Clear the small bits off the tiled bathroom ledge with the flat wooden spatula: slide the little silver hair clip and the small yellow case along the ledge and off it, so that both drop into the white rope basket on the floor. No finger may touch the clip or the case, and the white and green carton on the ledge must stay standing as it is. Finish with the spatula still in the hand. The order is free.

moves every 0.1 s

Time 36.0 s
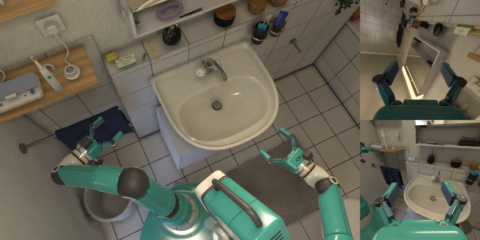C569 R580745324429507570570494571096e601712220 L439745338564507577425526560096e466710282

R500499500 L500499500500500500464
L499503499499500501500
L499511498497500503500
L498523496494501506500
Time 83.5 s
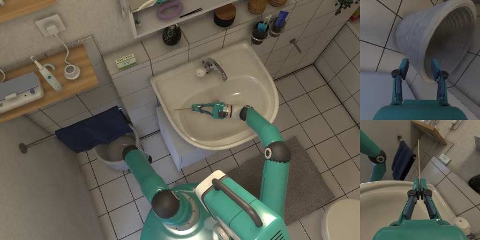C569 R517799378401503513509441580001e589756314 L425953361455584532432445549054e443832332

L488524510
L491519508
L494512505
L497505503
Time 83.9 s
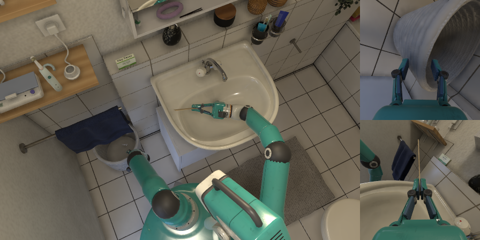C569 R517799378401503513509441580001e589756314 L421961364455584532432445549054e448842328

hold
hold
L500498500500500500461
hold
L500499500
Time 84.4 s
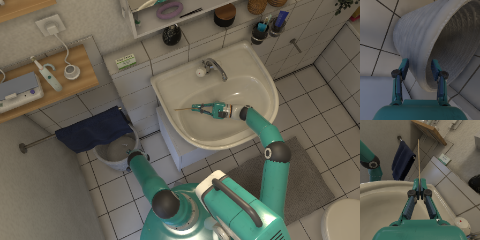C569 R517799378401503513509441580001e589756314 L421961364455584532432445549053e448843327

hold
hold
hold
hold
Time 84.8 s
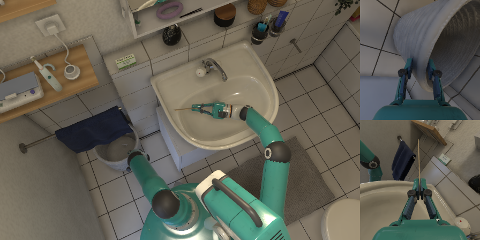C569 R517799378401503513509441580001e589756314 L421961364456584531432446549034e448843327

hold
hold
hold
L498498500
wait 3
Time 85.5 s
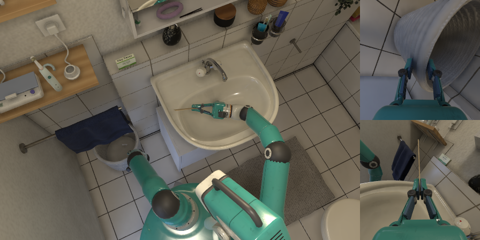C569 R517799378401503513509441580001e589756314 L421961364456584531432446549033e448843327

L499495499
L499492495
L501488486
L502485476
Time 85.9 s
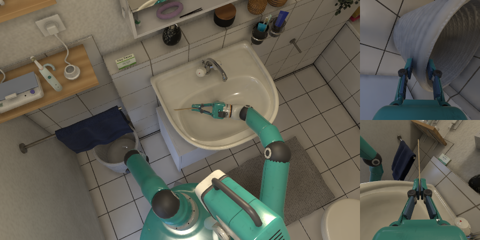C569 R517799379401503513509441580001e589756314 L422959359458586530431448550034e444839328

L501485466
L500486457
L500491451
R500498499 L498495449
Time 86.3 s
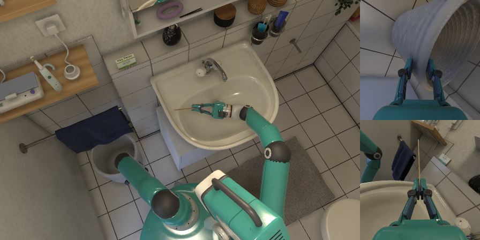C569 R517799378401503513509441580001e589756314 L422955340458585531431447550034e434834323

L497498448
L496497448
L497497448
L497498448
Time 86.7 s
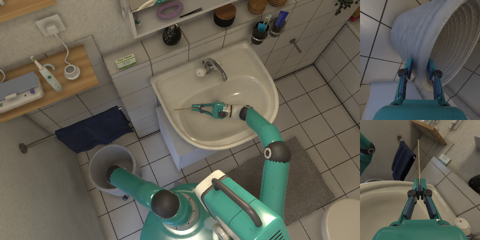C569 R517799378401503513509441580001e589756314 L420955317458585531431447550034e425836309

L497498448
L496497448
L496498448
L497500448
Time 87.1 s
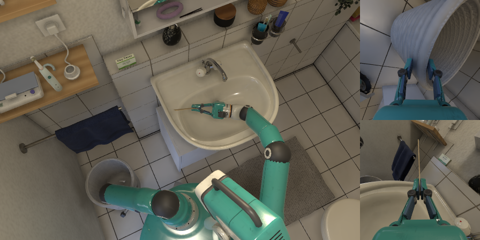C569 R517799378401503513509441580001e589756314 L419955295458585531431447550035e418839289

L498502451
L497504457501499503500
L498507467
L500508477
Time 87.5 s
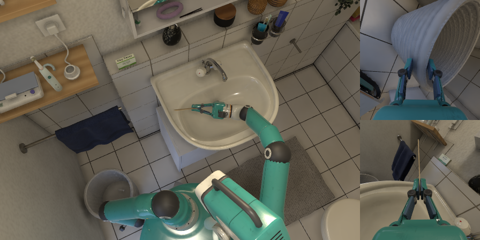C569 R517799378401503513509441580001e589756314 L418958279456584532432446549035e419842269

L501507489
L499505496500499501500
L499503499
hold
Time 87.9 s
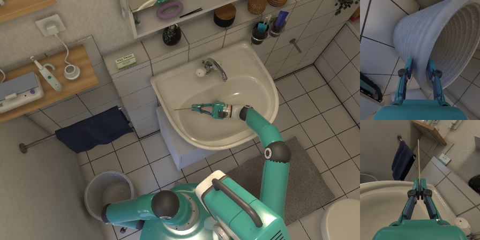C569 R517799378401503513509441580001e589756314 L418961276455583531433445550034e421844267

hold
L500497500500500501500
hold
L500497500501499501500
hold
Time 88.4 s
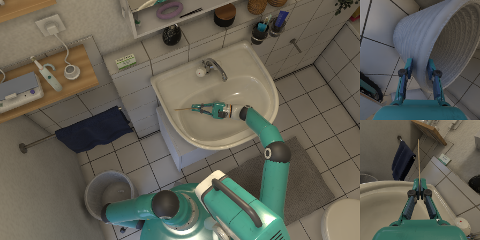C569 R517799378401503513509441580001e589756314 L418961276455584531433445550034e421844267

hold
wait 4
L500499500500500500526
hold
hold
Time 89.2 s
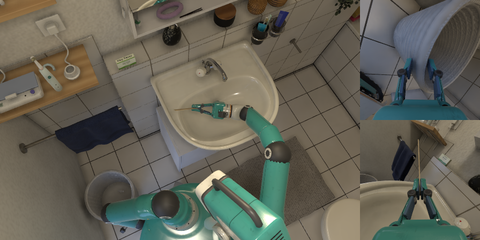C569 R517799378401503513509441580001e589756314 L418961276455584530433446550041e421844267

hold
hold
hold
hold
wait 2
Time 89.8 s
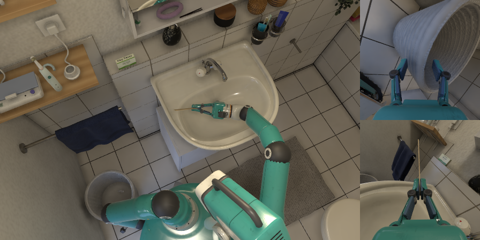C569 R517799378401503513509441580001e589756314 L418961276455584531433445550060e421844267

L501496499501500499500
L503491497502499498500
L507482493
L512474490
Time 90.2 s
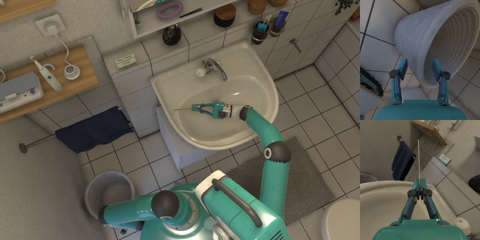C569 R517799378401503513509441580001e589756314 L420957275456584531431446548060e419841265

L514468486
L514468484
L511475485
L508483489
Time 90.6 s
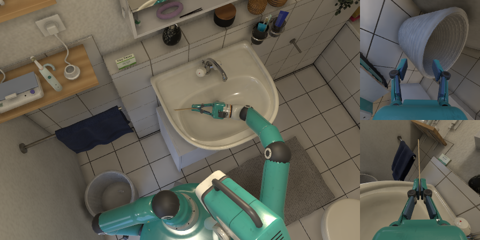C569 R517799378401503513509441580001e589756314 L426944268456584531431446548060e415833256

L504491495
hold
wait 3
L501500499
hold
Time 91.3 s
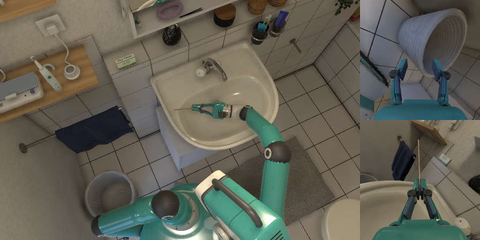C569 R517799378401503513509441580001e589756314 L426942267456584532432446548060e415832254

hold
hold
L495492503
L489484506
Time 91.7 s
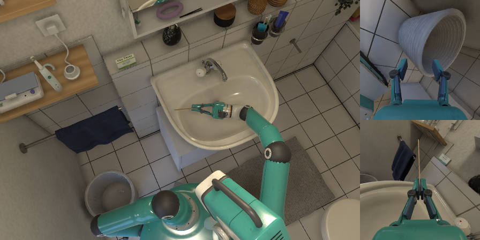C569 R517799378401503513509441580001e589756314 L425941268456584532432446548060e414831254

L479476511
L470472515
L461475520
L457481523
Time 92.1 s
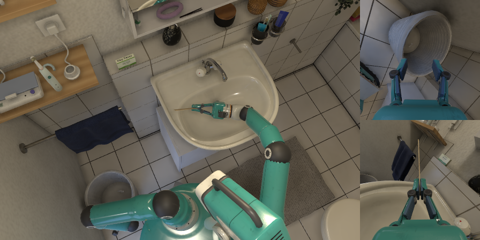C569 R517799378401503513509441580001e589756314 L411930275456584532431446549060e407818263

L456485524
L458487523
L467489518
L478492511
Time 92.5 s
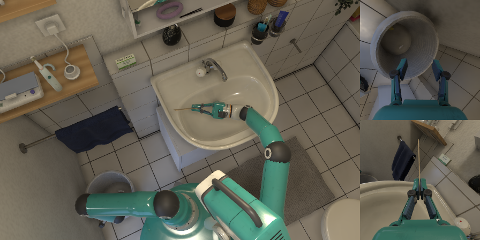C569 R517799378401503513509441580001e589756314 L395926284456584532431446549060e403808274

L490496505
L497498502
hold
hold
